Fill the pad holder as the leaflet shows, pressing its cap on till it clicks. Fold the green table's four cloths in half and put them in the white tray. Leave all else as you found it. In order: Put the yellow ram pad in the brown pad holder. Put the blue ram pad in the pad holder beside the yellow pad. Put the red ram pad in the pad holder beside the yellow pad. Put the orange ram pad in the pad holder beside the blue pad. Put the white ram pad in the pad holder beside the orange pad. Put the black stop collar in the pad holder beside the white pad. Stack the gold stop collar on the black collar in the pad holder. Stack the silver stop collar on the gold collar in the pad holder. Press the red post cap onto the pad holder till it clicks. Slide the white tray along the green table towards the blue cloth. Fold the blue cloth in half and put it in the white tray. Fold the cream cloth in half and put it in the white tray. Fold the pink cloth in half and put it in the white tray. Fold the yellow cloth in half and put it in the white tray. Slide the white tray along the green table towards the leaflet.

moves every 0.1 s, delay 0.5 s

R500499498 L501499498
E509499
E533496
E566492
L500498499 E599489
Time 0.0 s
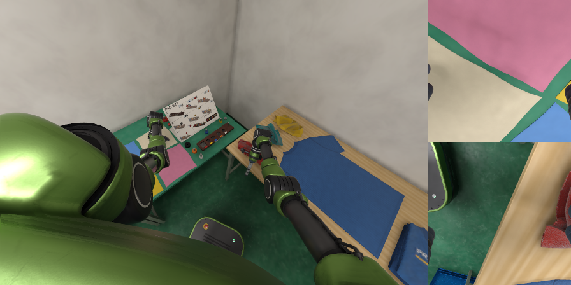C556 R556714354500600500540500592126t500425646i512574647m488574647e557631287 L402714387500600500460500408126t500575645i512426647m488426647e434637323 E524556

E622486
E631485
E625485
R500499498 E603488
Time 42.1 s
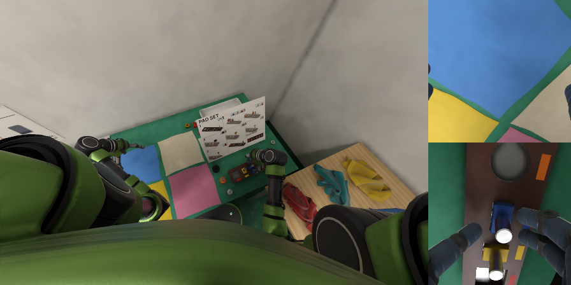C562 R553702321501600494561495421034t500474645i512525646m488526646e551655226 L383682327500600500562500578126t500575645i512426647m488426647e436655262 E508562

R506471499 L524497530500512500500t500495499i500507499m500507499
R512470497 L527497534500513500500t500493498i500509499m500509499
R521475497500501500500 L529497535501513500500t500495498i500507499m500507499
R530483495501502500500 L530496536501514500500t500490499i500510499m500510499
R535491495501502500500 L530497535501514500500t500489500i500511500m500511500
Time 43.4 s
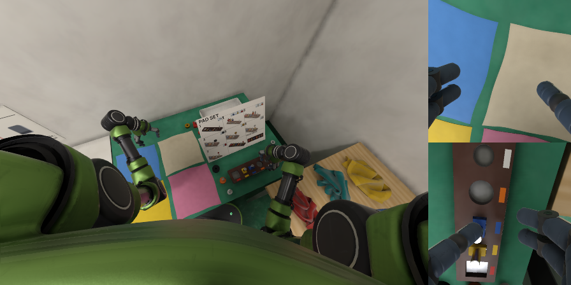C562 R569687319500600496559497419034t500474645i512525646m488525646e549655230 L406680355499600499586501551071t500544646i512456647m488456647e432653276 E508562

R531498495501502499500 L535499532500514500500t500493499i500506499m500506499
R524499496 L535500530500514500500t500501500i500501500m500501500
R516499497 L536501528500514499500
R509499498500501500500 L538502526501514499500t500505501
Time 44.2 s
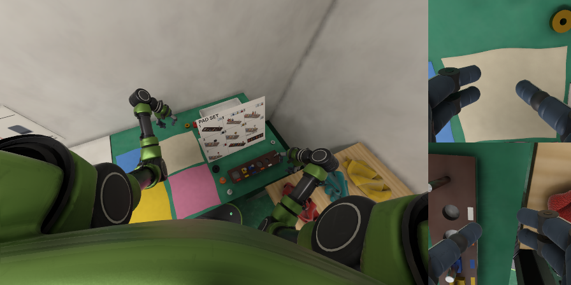C562 R594686316500600500554500416034t500474645i512525646m488525646e551656238 L429680380499600499598501518033t500524644i512474646m488474646e433646296 E508562

L541506521500513500500
L538507519500509499500
L533507516
L525507511
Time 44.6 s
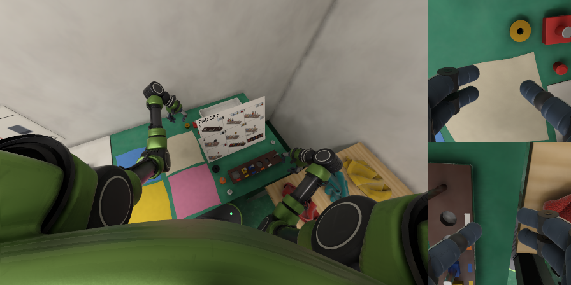C562 R596686316500600500554500416034t500474645i512525646m488525646e551656238 L443681390500600500600500501040t500529645i512472646m488472646e437641306 E508562

L517506507501500500500
L509504503
hold
hold
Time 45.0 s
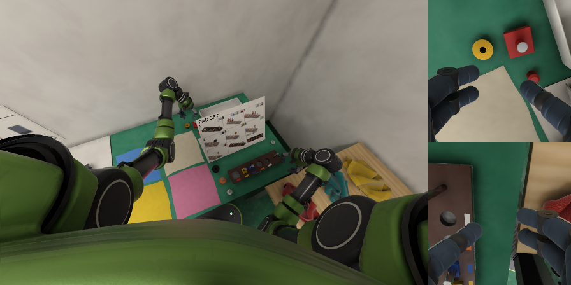C562 R596686316500600500554499416034t500474645i512525646m488525646e551656238 L456683397499600499599501486040t500529645i512472646m488472646e442635315 E508562

hold
L500503499t500498500i500501500m500501500
L500507499501500501500t500494498i500504499m500504499
L500514499501500503500t500498500i500502500m500502500
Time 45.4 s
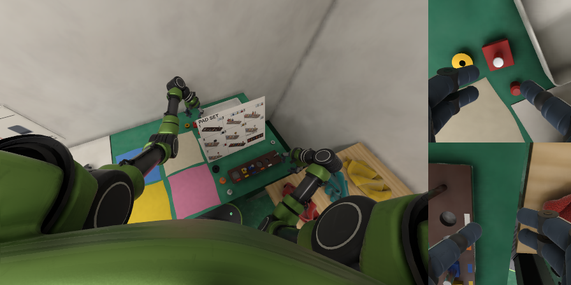C562 R596686315500600500554499416034t500474645i512525646m488525646e551656238 L465686401500600500599500484040t500529645i512472646m488472646e445632318 E508562

L501520498501500504500t500493498i500506499m500506499
L501525498t500500501i500500501m500500501
L501528498501500503500t500494499i500504499m500504499
L500528499t500503502i500499501m500499501
L500525499t500503501
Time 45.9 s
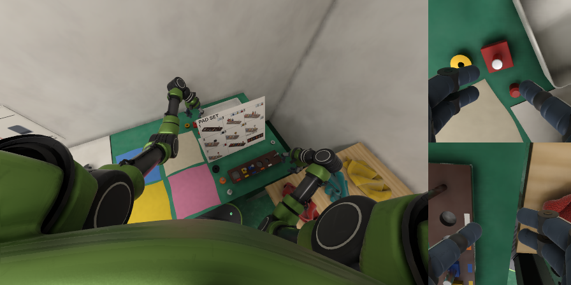C562 R596686316500600500554499416034t500474645i512525646m488525646e551656238 L465687401500600500599501484037t500527645i512473646m488473646e445632318 E508562

L500519499i500498501m500498501
L500513499
L500507499
hold
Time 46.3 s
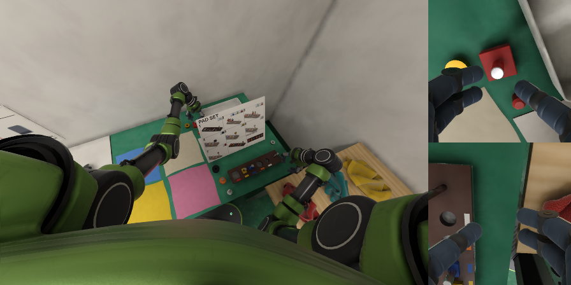C562 R596686316500600500554500416034t500474645i512525646m488525646e551656238 L465696401495600501599505484030t500523644i512476646m488476646e446633317 E508562

hold
hold
Lt500495500i500505500m500505500
hold
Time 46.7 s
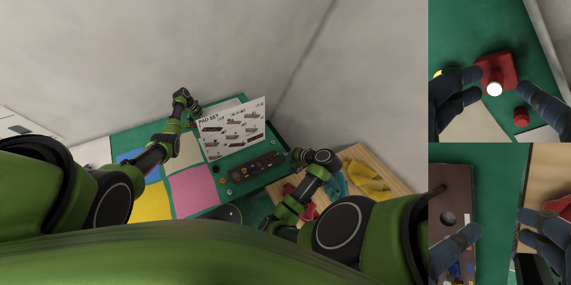C562 R596686316500600500554499416034t500474645i512525646m488525646e551656238 L465704401494600501599506484033t500526645i512475647m488475647e446632318 E508562

Lt500495500i500505500m500505500
Lt500495500i500505500m500505500
Lt500495500i500505500m500505500
Lt500495500i500505500m500505500
Lt500495500i500505500m500505500
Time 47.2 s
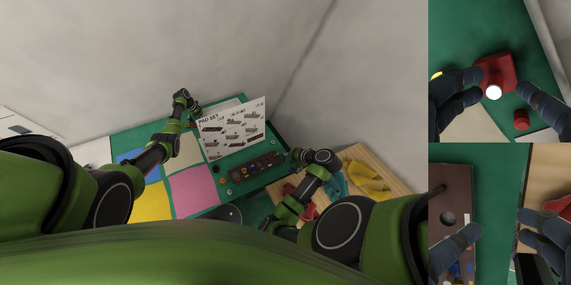C562 R596686316500600500554499416034t500474645i512525646m488525646e551656238 L465705401494600501599506484029t500523645i512477647m488477647e446632318 E508562

Lt500495500i500505500m500505500
Lt500495500i500501500m500506500
Lt500495500m500506500
Lt500497499i500504499m500503499
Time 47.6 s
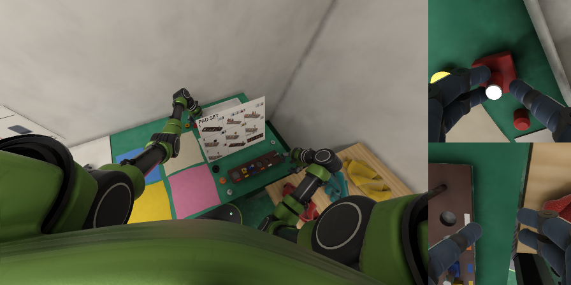C562 R596686316500600500554499416034t500474645i512525646m488525646e551656238 L465705401494600501599506484018t500518645i512483647m488483647e446632318 E508562

Lt500492495i500510496m500507496
Lt500489494i500512495m500509495
Li500510496
hold
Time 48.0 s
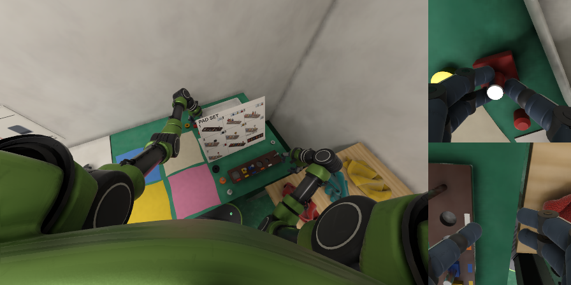C562 R596686316500600500554499416034t500474645i512525646m488525646e551656238 L465705401494600501599506484008t500512646i512486647m488488647e446632318 E508562

Lt500489496i500510497m500508497
Lt500489495
Lt500488495i500510496m500509496
Li500511496
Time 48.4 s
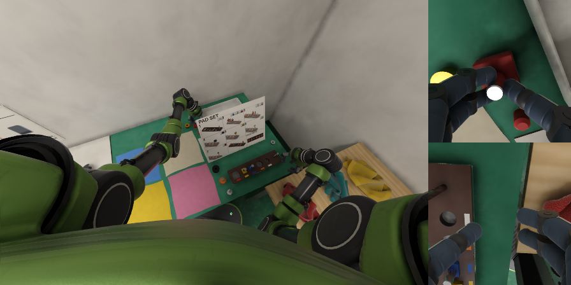C562 R596686316500600500554499416034t500474645i512525646m488525646e551656238 L465705401494600501599506484005t500511645i512488646m488490646e446632318 E508562

Lm500510496
L500496499t500487494
L500491499i500511495
L497484497i500512495
L491477493m500511496
L482475487500498500500t500486493m500511495
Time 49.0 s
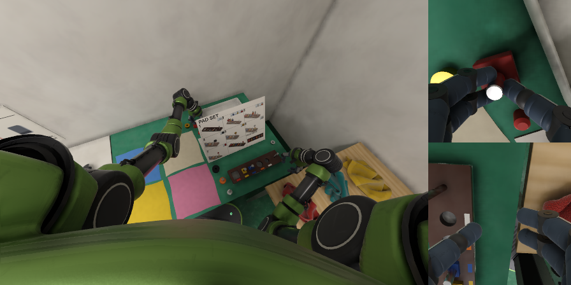C562 R596686316500600500554499416034t500474645i512525646m488525646e551656238 L465705401494600501599506484004t500511645i512489647m488490646e446632318 E508562

L472478481499495500500t500485493i500513494m500512495
L465485476499492500500
L461492473499490500500
L462496470500488500500
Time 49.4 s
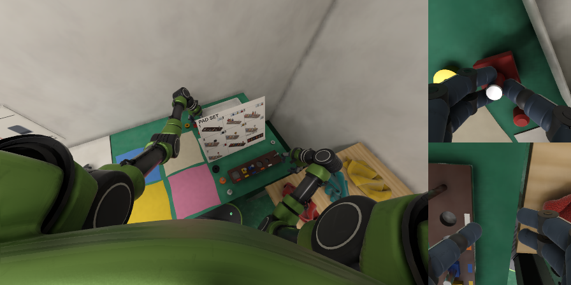C562 R596686315500600500554499416034t500474645i512525646m488525646e551656238 L465703401494600501599506484004t500511644i512489647m488490646e446632317 E508562

L465498467500488500500
L471498463500489500500
L479498458499491500500
L490498455499492500500
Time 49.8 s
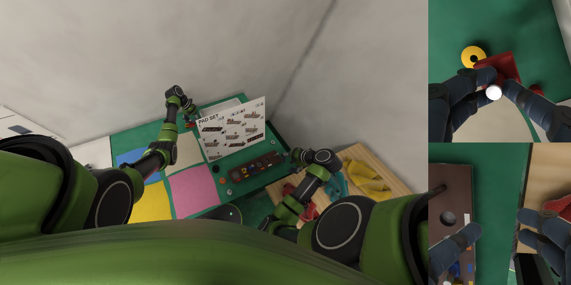C562 R596686316500600500554500416034t500474645i512525646m488525646e551656238 L456695396495600501599505489004t500510644i512489646m488490646e443638310 E508562

L500498453499494500500
L509497453500495501500
L515497454500495501500
L519498455500495500500
